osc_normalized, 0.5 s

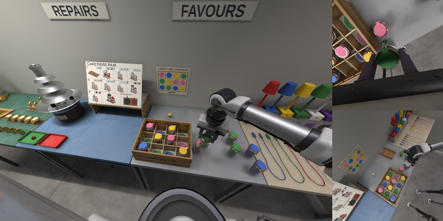R 595 -62 970, 0 -1 -100, -15 -99 1, 49. Base. Camera 249 26 1417, 70 23 -67, 31 -95 0

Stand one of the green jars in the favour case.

[-0.001, 0.730, -0.005, 0.005, -0.008, -0.288, 0.30, 0.000, 0.000, 0.000]
